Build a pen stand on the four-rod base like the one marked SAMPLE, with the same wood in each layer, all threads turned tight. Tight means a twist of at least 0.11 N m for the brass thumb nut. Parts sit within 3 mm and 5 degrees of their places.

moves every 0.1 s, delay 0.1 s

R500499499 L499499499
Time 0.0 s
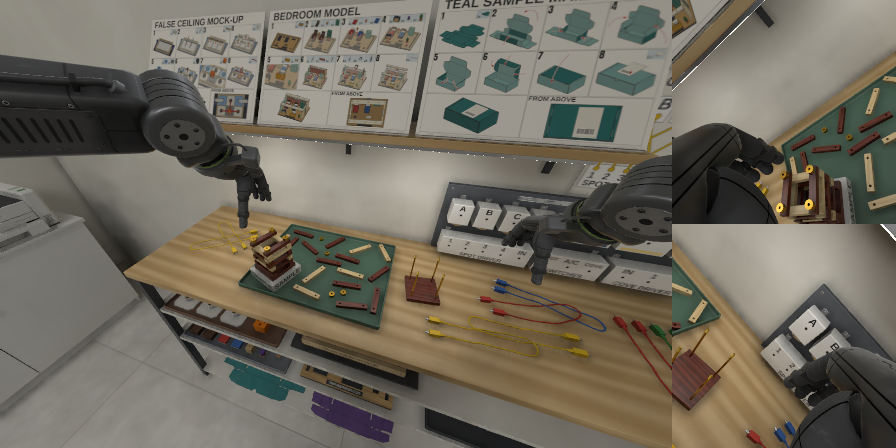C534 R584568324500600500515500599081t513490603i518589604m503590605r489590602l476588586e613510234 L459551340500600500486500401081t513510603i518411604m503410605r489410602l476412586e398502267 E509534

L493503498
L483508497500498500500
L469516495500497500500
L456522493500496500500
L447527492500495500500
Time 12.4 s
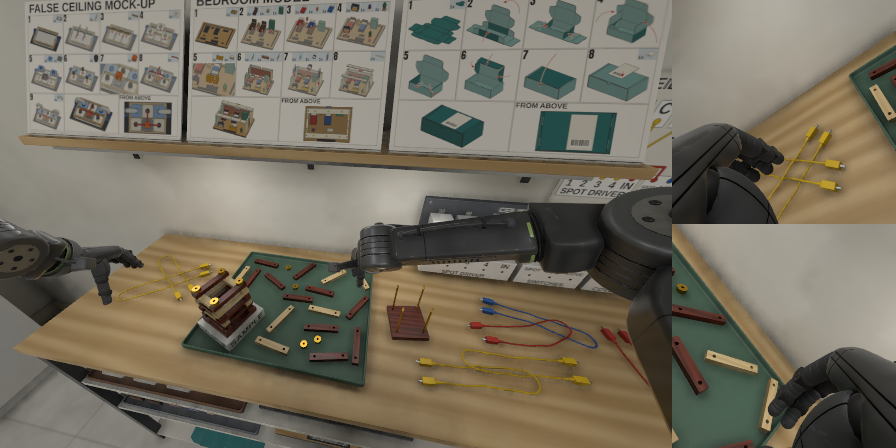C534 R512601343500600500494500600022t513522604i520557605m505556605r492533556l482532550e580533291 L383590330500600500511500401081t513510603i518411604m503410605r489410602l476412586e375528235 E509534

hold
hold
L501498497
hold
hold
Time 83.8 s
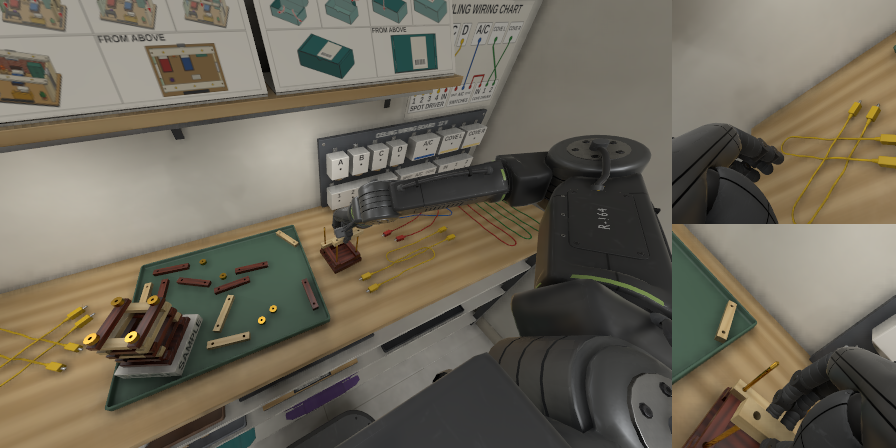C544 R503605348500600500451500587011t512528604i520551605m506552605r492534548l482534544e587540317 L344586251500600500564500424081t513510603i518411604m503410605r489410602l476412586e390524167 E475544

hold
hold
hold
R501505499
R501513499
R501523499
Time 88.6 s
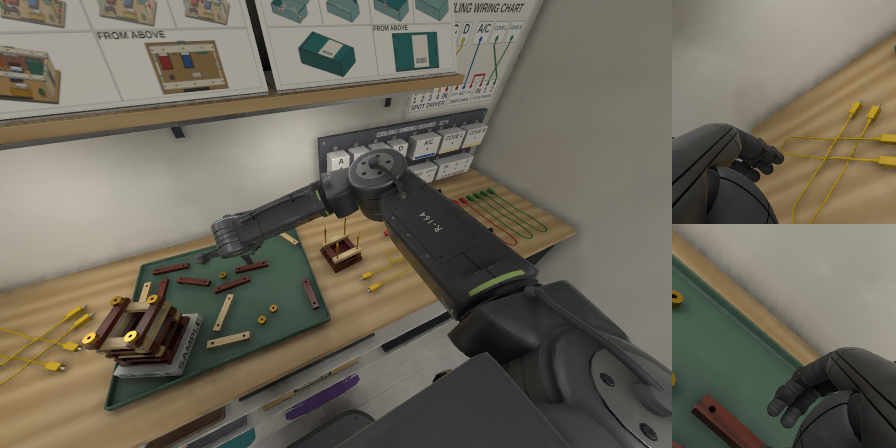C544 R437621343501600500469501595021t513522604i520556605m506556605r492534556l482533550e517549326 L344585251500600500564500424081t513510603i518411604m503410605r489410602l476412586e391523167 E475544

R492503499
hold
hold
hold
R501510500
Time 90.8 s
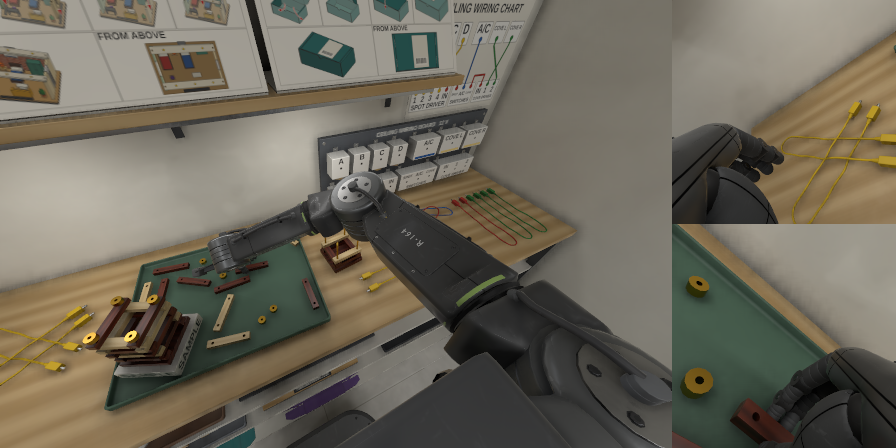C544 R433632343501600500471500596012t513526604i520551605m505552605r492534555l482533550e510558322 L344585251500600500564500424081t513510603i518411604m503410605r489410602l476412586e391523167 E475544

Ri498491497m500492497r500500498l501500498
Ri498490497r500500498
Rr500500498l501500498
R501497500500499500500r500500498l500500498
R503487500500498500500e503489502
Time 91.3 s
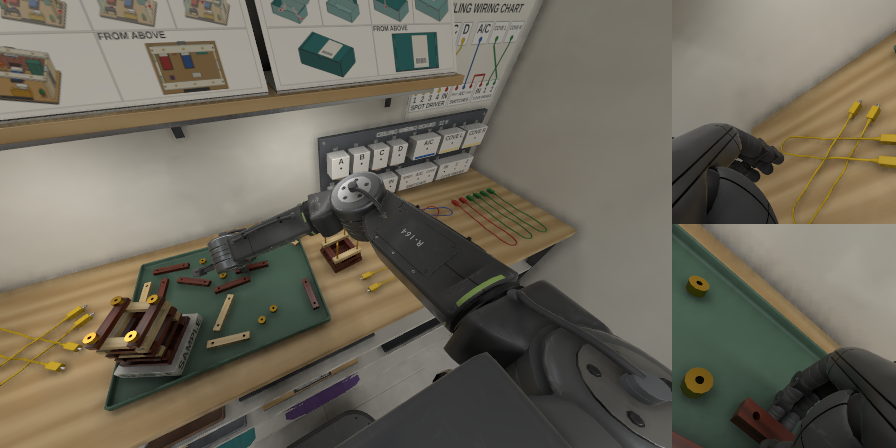C544 R433632343501600500471500596011t513527604i520551605m506551605r492534551l483533546e510558322 L344585251500600500564500424081t513510603i518411604m503410605r489410602l476412586e391523167 E475544

R507476500500495500500r500500498l500500498
R515474501500489500500
R523477501500483500500
R528482502499478500500r499501498l500501499
R531484502499476500500
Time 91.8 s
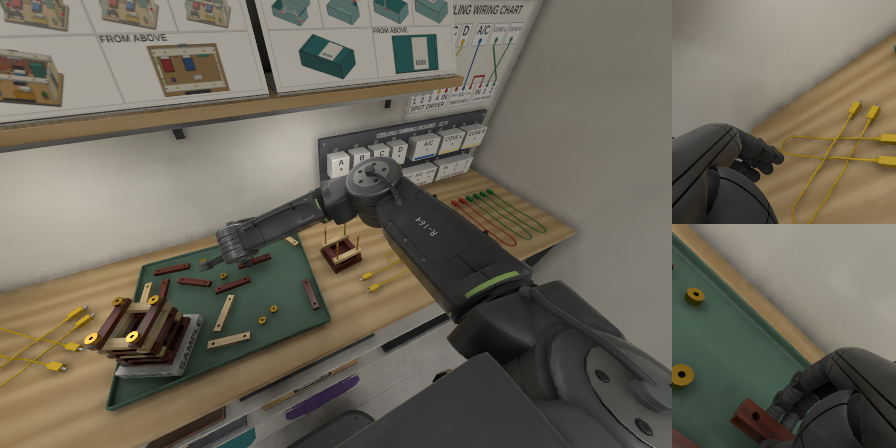C544 R438624343501600501458500591011t513527604i520550605m506551605r492534549l483533544e517553325 L344586251500600500564500423081t513510603i518411604m503410605r489410602l476412586e391523167 E475544

R531485502499475500500e545484511
R531485502500475501500e543481508
R531485502500475501500e543483506
R532485502500475500500e542484503
R532485502499475500500e541484501
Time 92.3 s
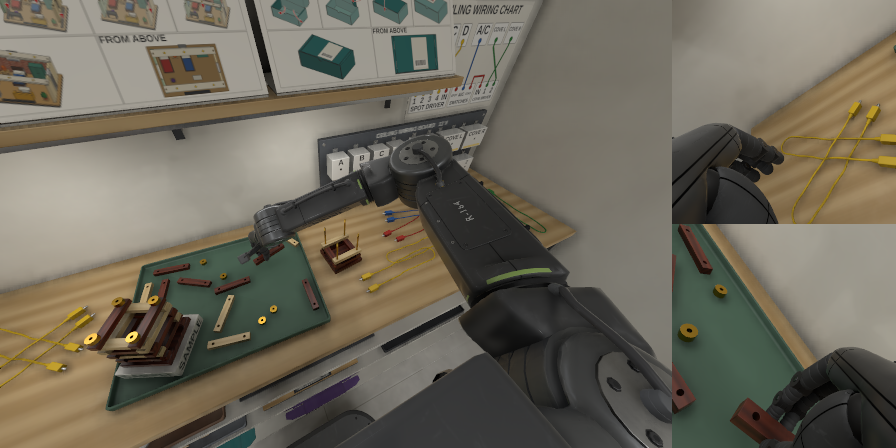C544 R450619344500600501430500571011t513527604i520550605m506551605r491534548l482534543e535546330 L344587251500600500564500423081t513510603i518411604m503410605r489410602l476412586e390524167 E475544

R532485503499475500500
R531485503499474500500
R531485502499474500500
R531485502500475500500
R531484503500475501500
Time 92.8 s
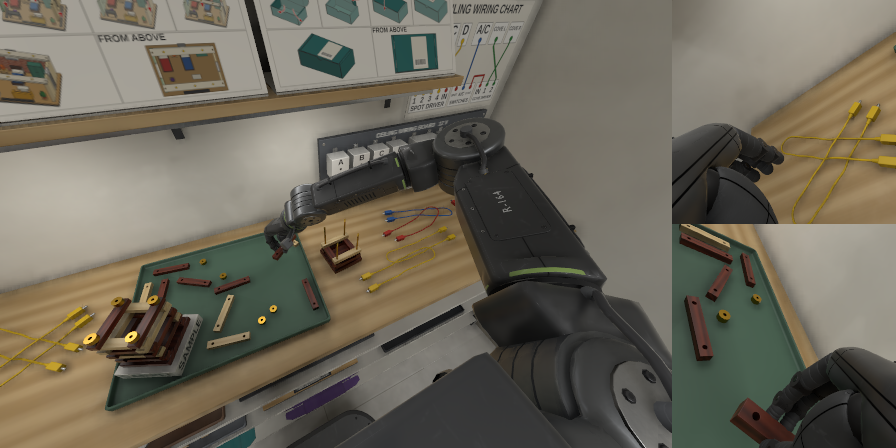C544 R462613345501600500409501541011t513527604i520550605m506551605r491534548l482534543e550539330 L344586251500600500564500423081t513510603i518411604m503410605r489410602l476412586e390523167 E475544

R531485503500475501500
R531485503499475501500
R531485503499475500500
R531485502499474500500
R531485502499474500500
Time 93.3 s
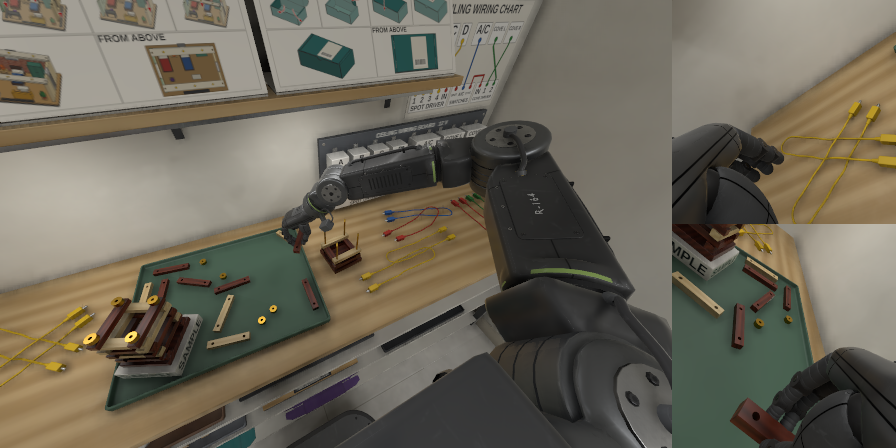C544 R474607347500600500400500508011t513527604i520550605m506551605r491534548l482534543e564539327 L344586251500600500564500423081t513510603i518411604m503410605r489410602l476412586e390524167 E475544

R531485502499474500500
R532485502500475500500
R532486502500475501500e514505495
R531487502499475500500
R530489502499475500500
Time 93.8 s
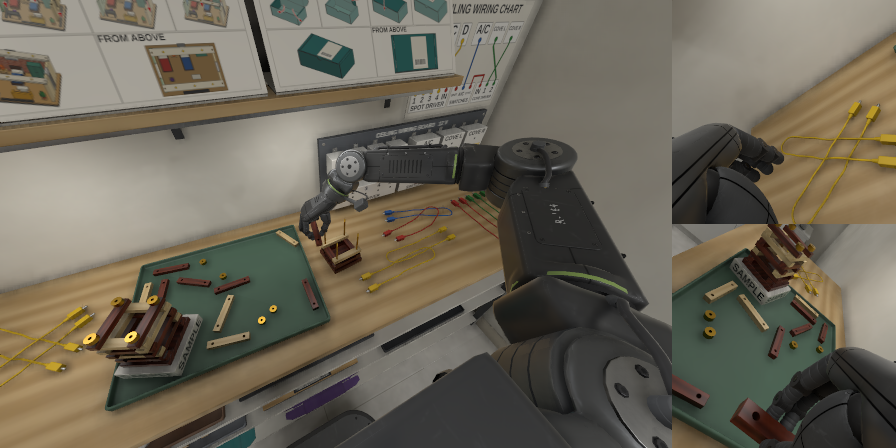C544 R487601348500600500404500472011t513527604i520550605m506551605r491534548l482534543e573544325 L344586251500600500564500423081t513510603i518411604m503410605r489410602l476412586e390524167 E475544

R527492502499478500500
R522495502500482500500
R514497501500488500500
hold
hold
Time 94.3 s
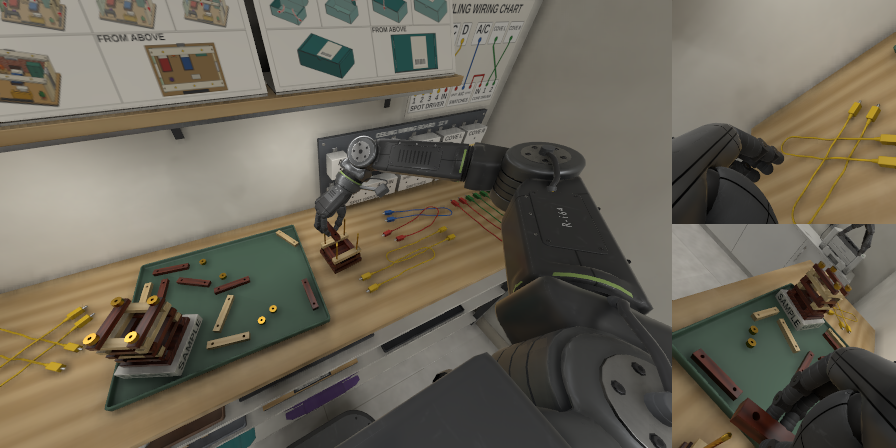C544 R495598349500600500414500448011t513527604i520550605m506551605r491534548l482534543e576545324 L344586251500600500564500423081t513510603i518411604m503410605r489410602l476412586e390524167 E475544

hold
hold
R502507500500502500500
R503515501500504500500
R503517501
R502515501
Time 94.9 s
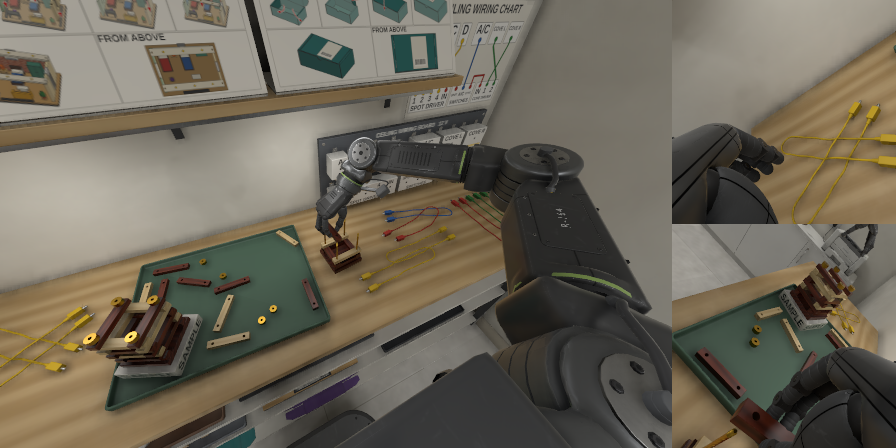C544 R496600349500600500414500449011t513527604i520550605m506551605r491534548l482534543e576546324 L344586251500600500564500424081t513510603i518411604m503410605r489410602l476412586e390524167 E475544

R501511500
R501508499
R501505499
hold
hold
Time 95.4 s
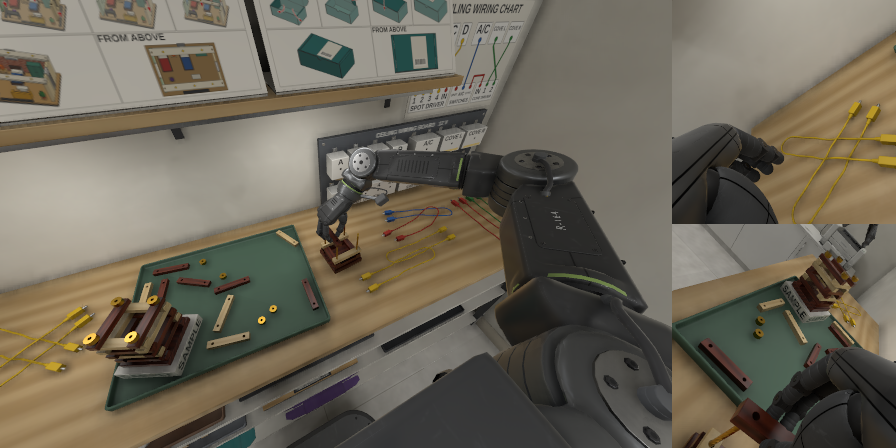C544 R496605349500600500413500450011t513527604i520550605m506551605r491534548l482534543e576548324 L344586251500600500564500424081t513510603i518411604m503410605r489410602l476412586e390524167 E475544

hold
hold
R501505499
R500511499
R500519499e495506503
R501525500e494507503
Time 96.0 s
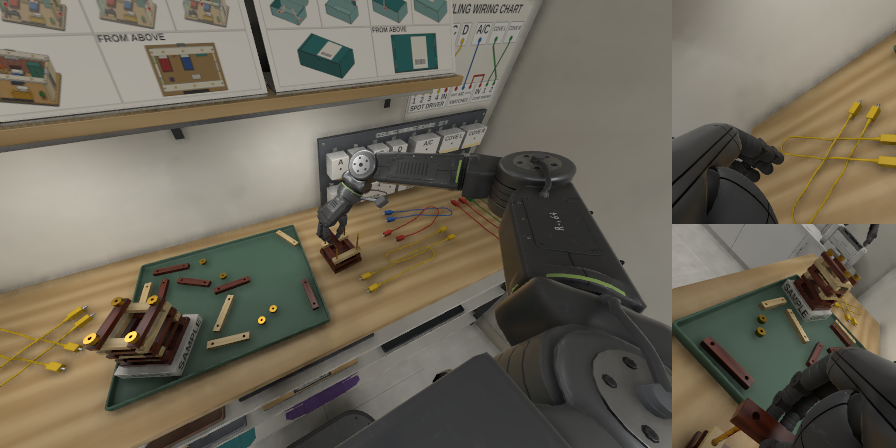C544 R496607349500600500413500450011t513527604i520550605m506551605r491534548l482534543e576549324 L344586251500600500564500424081t513510603i518411604m503410605r489410602l476412586e390524167 E475544

R501529499
R501530499
R501525499
R501519499
R501512499
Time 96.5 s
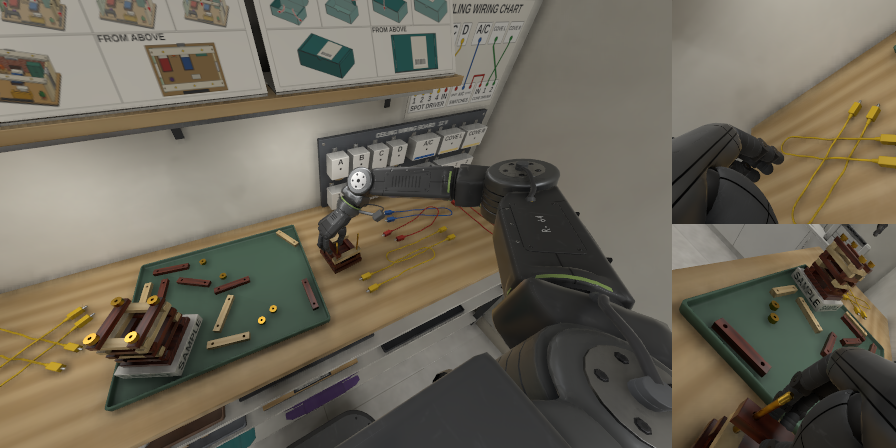C544 R496618349500600500413500450011t513527604i520550605m506551605r491534548l482534543e574553325 L344586251500600500564500424081t513510603i518411604m503410605r489410602l476412586e390524167 E475544

hold
hold
hold
R501500500t501513496i499493498m499494498r500501500l500501500
Rt500504499i500498499m500498499
Rt500499500i500501500m500501500r500499500l500499500
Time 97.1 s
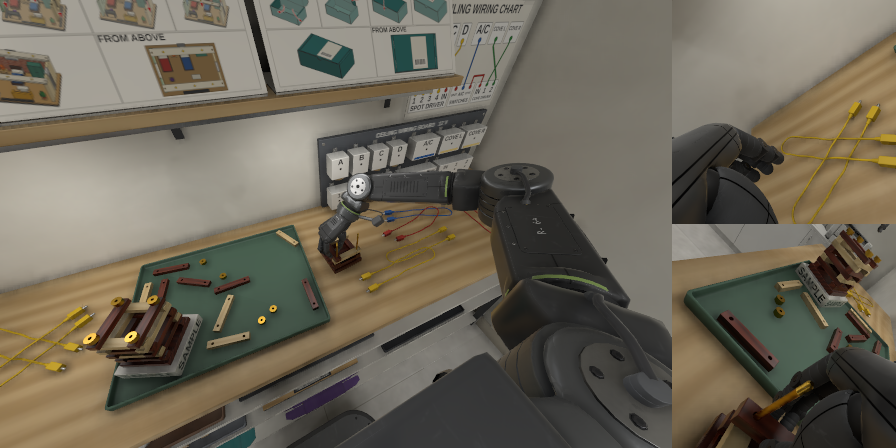C544 R496621349500600500413500450011t513527604i520550606m505551605r491535548l482534543e573554325 L344586251500600500564500424081t513510603i518411604m503410605r489410602l476412586e390524167 E475544

Rt500499500i500501500m500501500r500499500l500499500
Rt500499500i500502500m500502500
Rt500498500i500503500m500503500
Rt500497500i500503500m500503500
Ri500503500
Ri500503500r500500502l500500501
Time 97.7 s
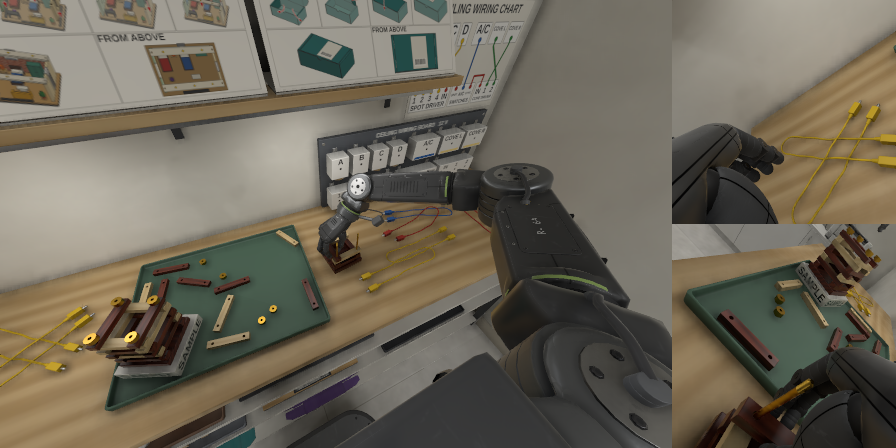C544 R496621349500600500413500450018t512524604i520554606m505555605r492534548l482534543e573554325 L344586251500600500564500424081t513510603i518411604m503410605r489410602l476412586e390524167 E475544

Ri500502500m500501500r500500504l501499504
Rl500500503
Rl500500503
R501497499r500500502
R501485499
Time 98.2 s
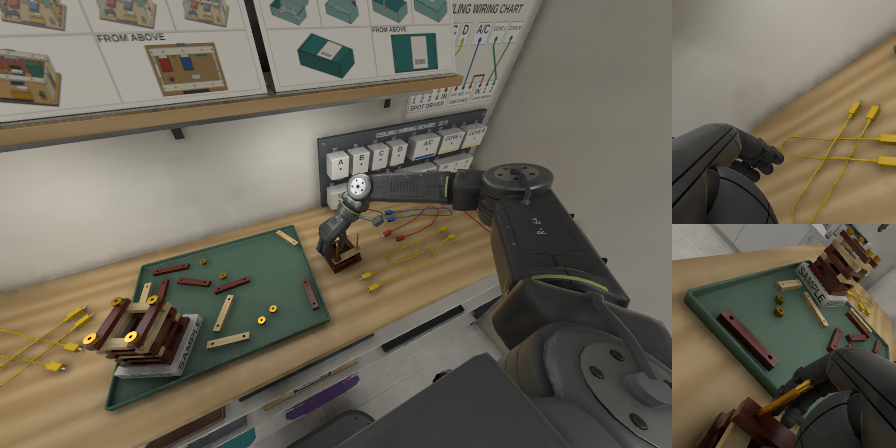C544 R496621349500600500413500450022t512522604i520557606m505556605r492534551l482533547e573554325 L344586251500600500564500424081t513510603i518411604m503410605r489410602l476412586e390523167 E475544

R501470499r500500502l501500501
R501452500r500500502l501500501e505479498 Le499501501
R500442499500502500500l500500501e505475498
R497449501499508500500r500500502l500500501
R494464503499515500500l500500501
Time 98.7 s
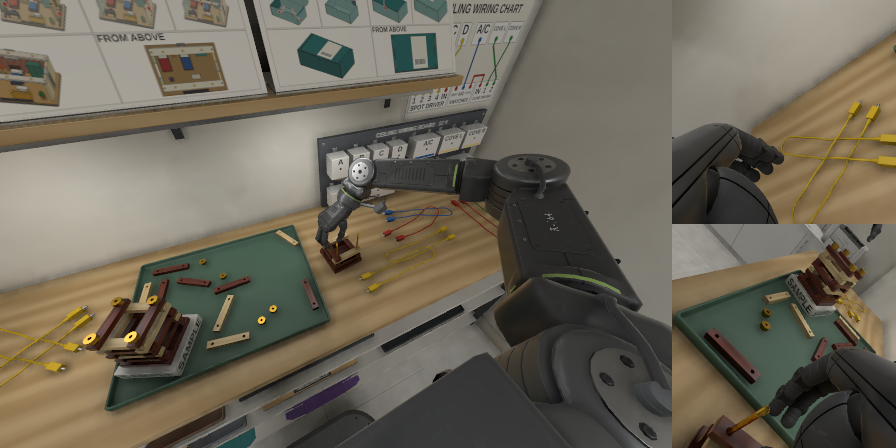C544 R496608349500600500413500451022t512522604i520557606m505556605r492534554l482533548e576549324 L344586251500600500564500424081t513510603i518411604m503410605r489410602l476412586e390524167 E475544

R492482505499521500500
R491493506500524500500
R490499506500525500500l500500501
R490500506500525500500e500491499
R490501506500525500500
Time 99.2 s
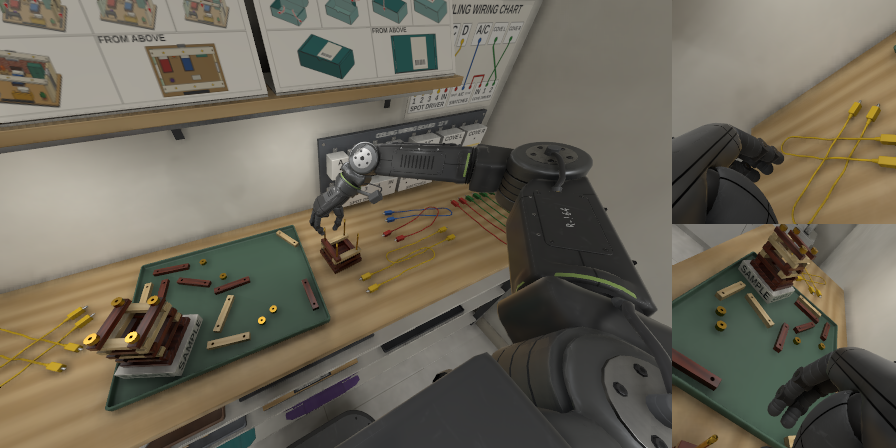C544 R492600351501600499403500476022t512522604i520557606m505556605r492534555l482533550e577544323 L344586251500600500564500424081t513510603i518411604m503410605r489410602l476412586e390524167 E475544

R490501506500525500500
R490501506501525501500
R490502506501525501500
R490502506501525501500
R490503506500525500500
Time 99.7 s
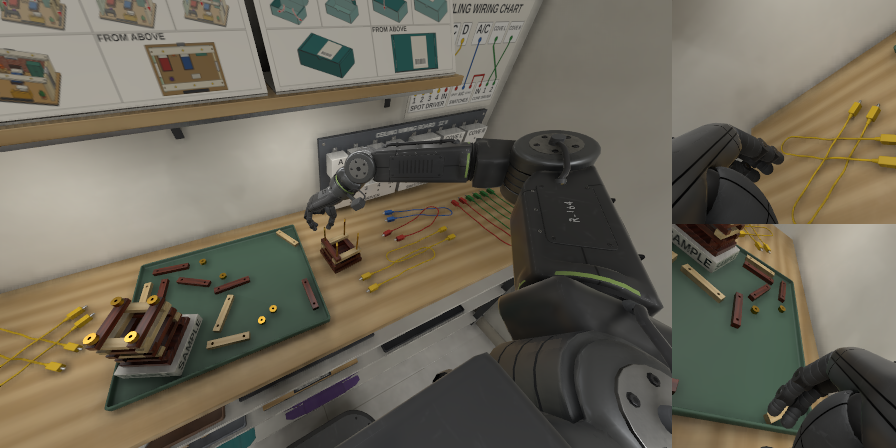C544 R488600354501600500401501512022t512522604i520557606m505556605r492534556l482533550e577540323 L344586251500600500564500424081t513510603i518411604m503410605r489410602l476412586e390524167 E475544

R489502506500525500500e487484503
R489503506500525500500e484484504
R489503506501525500500
R490503506501525500500
R490504505501525501500
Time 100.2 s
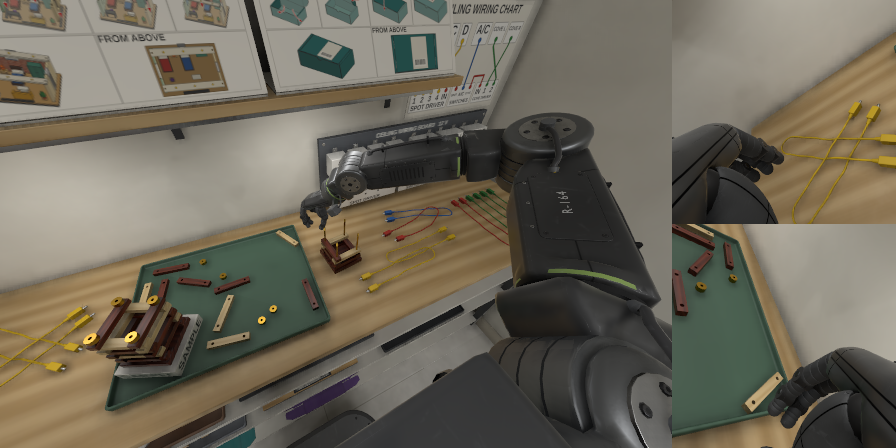C544 R483602357501600499411501546022t512522604i520557606m505556605r492534556l482533550e571535324 L344586251500600500564500424081t513510603i518411604m503410605r489410602l476412586e390524167 E475544

R490504506501525501500
R490505506500525501500
R490506506500525500500
R490506506500526500500e476500506
R490506507501526500500
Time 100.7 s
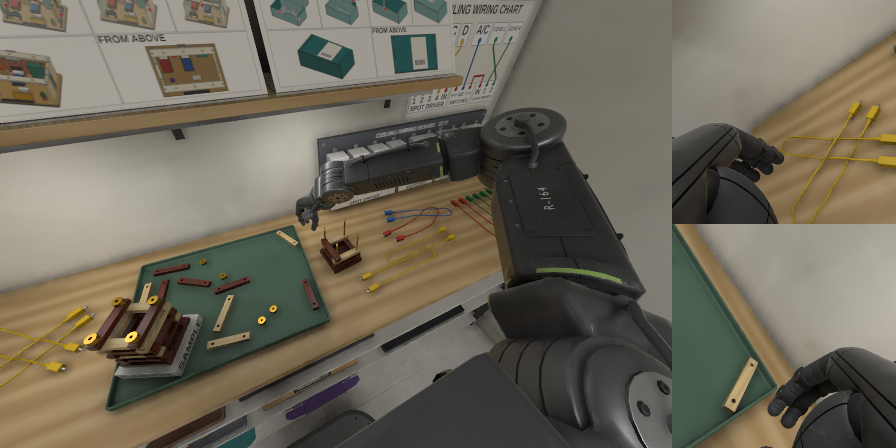C544 R479604360501600499432501574022t512522604i520557606m505556605r492534556l482533550e564534326 L344586251500600500564500424081t513510603i518411604m503410605r489410602l476412586e390524167 E475544

R490506506501525500500
R490506506501524500500
R491505505501521500500
R493504504501518500500
hold
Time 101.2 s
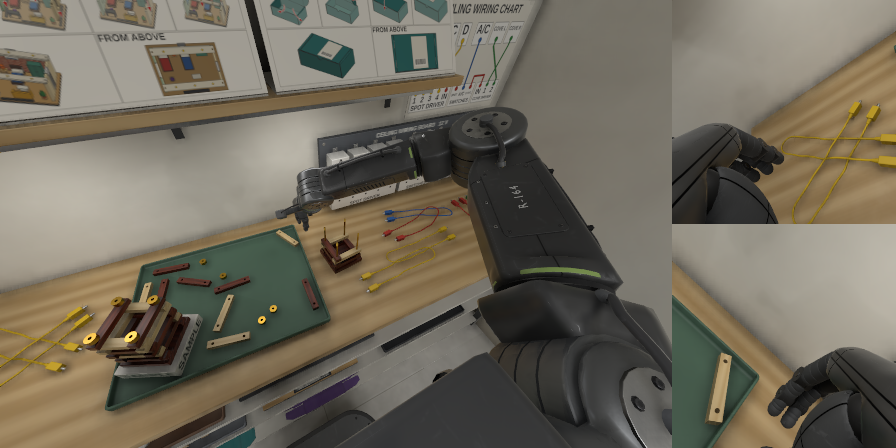C544 R474607362501600500462501592022t512522604i520557606m505556605r492534556l482533550e554535329 L344586251500600500564500424081t513510603i518411604m503410605r489410602l476412586e390523167 E475544

R499500501500506500500
hold
hold
hold
hold
B500504500
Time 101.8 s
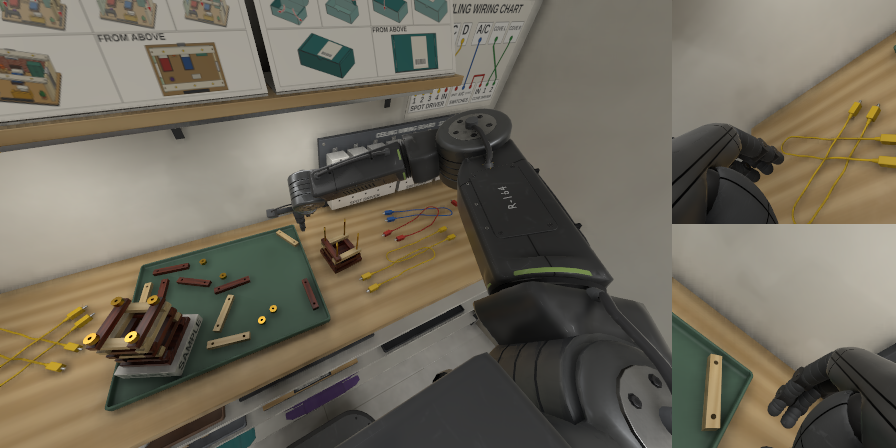C544 R473607363501600500472501596022t512522604i520557606m505556605r492534556l482533550e550536329 L344586251500600500564500424081t513510603i518411604m503410605r489410602l476412586e390523167 E475544

B500512500
B500520500
R498499498501500500500 B500528500
B500535500
B500542500
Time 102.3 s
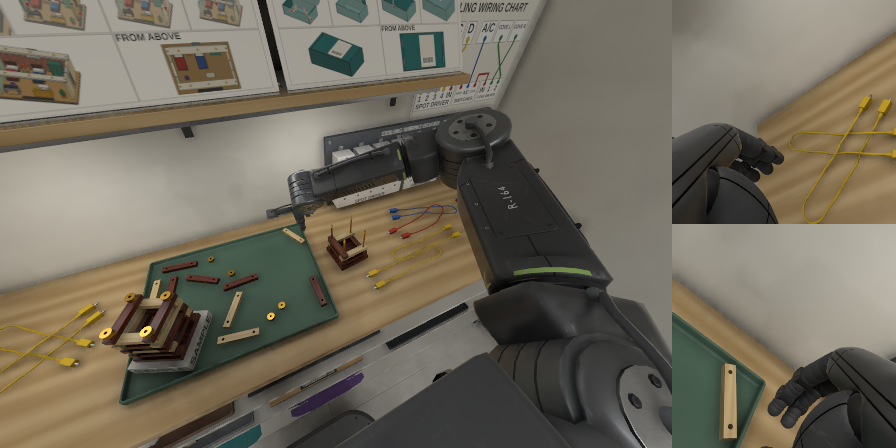C544 R473607363501600500471500596022t512522604i520557606m505556605r492534556l482533550e549536329 L344586251500600500564500424081t513510603i518411604m503410605r489410602l476412586e389523166 E475544

B500548500
B500553500
R499499498 B500557500
B500559500
B500561500
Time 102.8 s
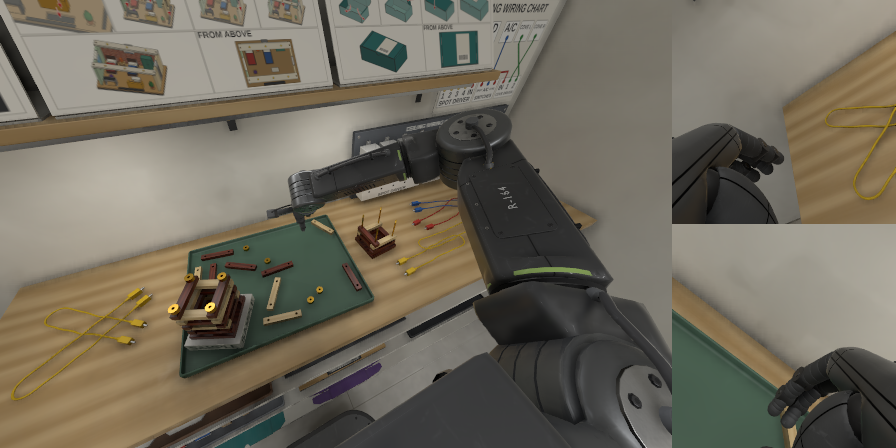C544 R473607363501600500472500596022t512522604i520557606m505556605r492534556l482533550e550536329 L344586251500600500564500424081t513510603i518411604m503410605r489410602l476412586e390523167 E475544

B500562500
B500562500
B500560500
B500557500
B500553500
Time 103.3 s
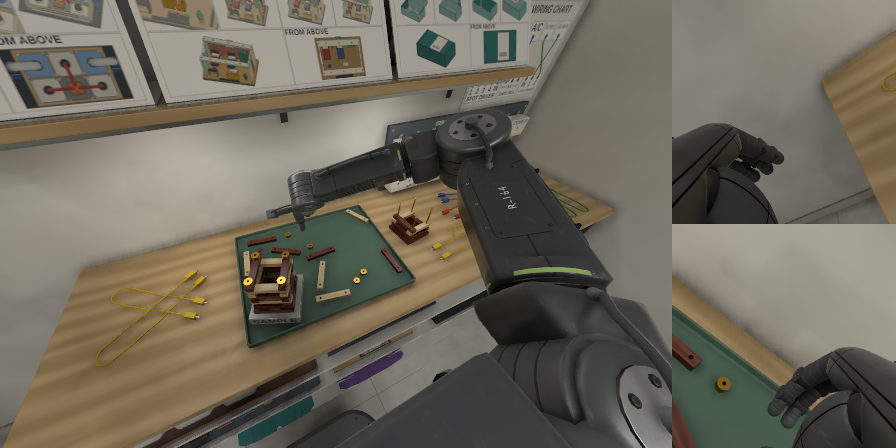C544 R473607363501600500472500596022t512522604i520557606m505556605r492534556l482533550e551536329 L344586251500600500564500424081t513510603i518411604m503410605r489410602l476412586e390523167 E475544

B500548500
B500542500
B500536500
B500529500
B500521500
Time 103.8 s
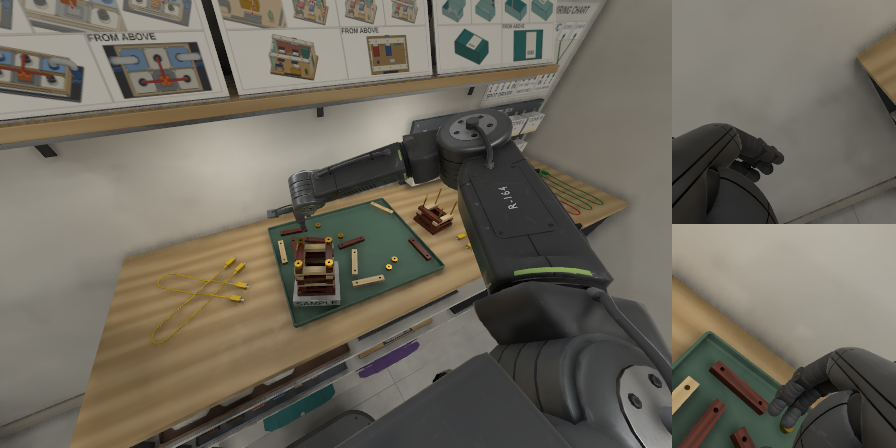C544 R474607363501600500472500596022t512522604i520557606m505556605r492534556l482533550e551536329 L344586251500600500564500423081t513510603i518411604m503410605r489410602l476412586e391523167 E475544

B500512500
hold
hold
hold
hold
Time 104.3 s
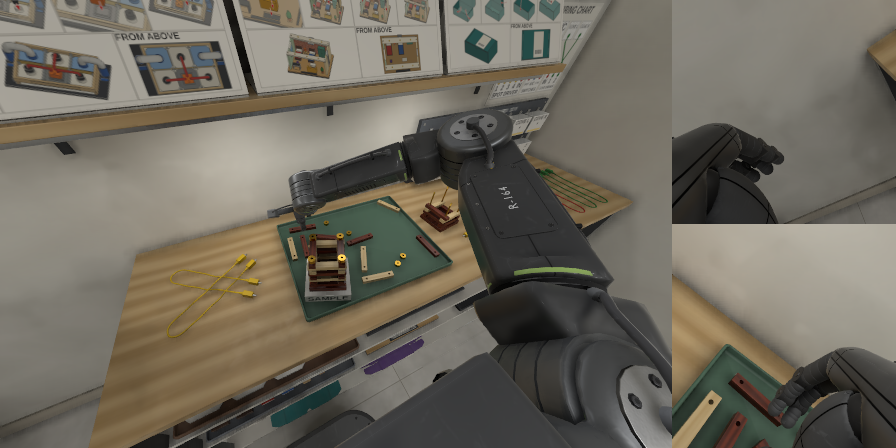C544 R474607363501600500472500596022t512522604i520557606m505556605r492534556l482533550e551536329 L344586251500600500564500423081t513510603i518411604m503410605r489410602l476412586e390523167 E475544

hold
hold
hold
hold
R499505507
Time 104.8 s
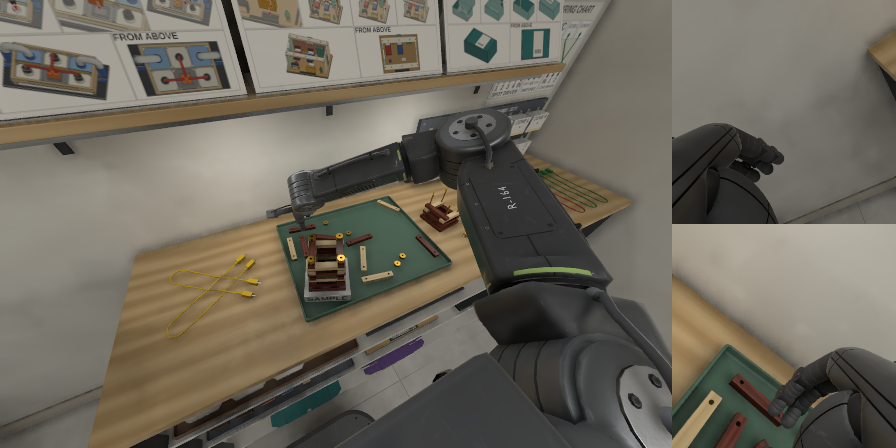C544 R473607363501600500472500596022t512522604i520557606m505556605r492534556l482533550e550536329 L344586251500600500564500423081t513510603i518411604m503410605r489410602l476412586e390523167 E475544

R495511514
R490519525
R488525533
R486529538
R486530539e468525501
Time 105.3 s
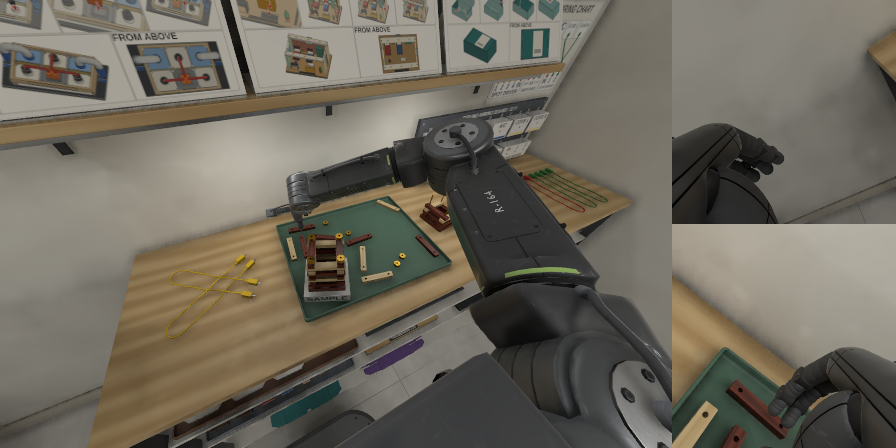C544 R470613370501600500472500596022t512522604i520557606m505556605r492534556l482533550e546540330 L344586251500600500564500424081t513510603i518411604m503410605r489410602l476412586e390523167 E475544

R488526534
R491520526
R495511516
hold
hold
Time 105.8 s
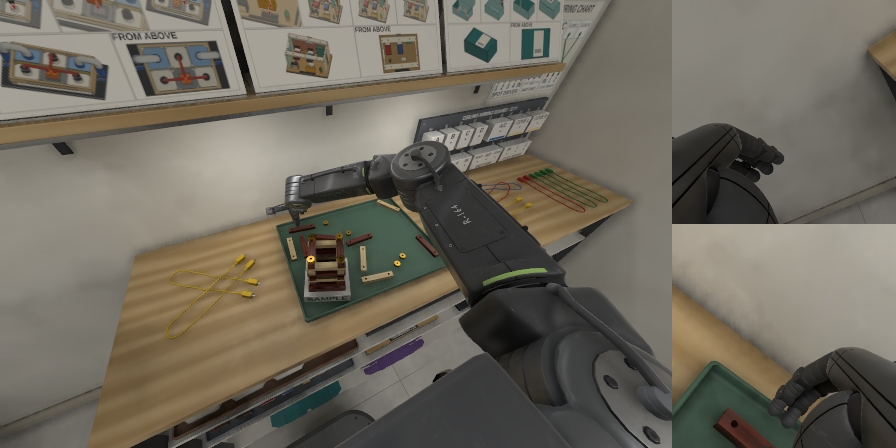C544 R465622383501600500472501596022t512522604i520557606m505556605r492534556l482533550e535549330 L344586251500600500564500424081t513510603i518411604m503410605r489410602l476412586e390523167 E475544

hold
hold
R501510500
R502520500500501500500
R502525500
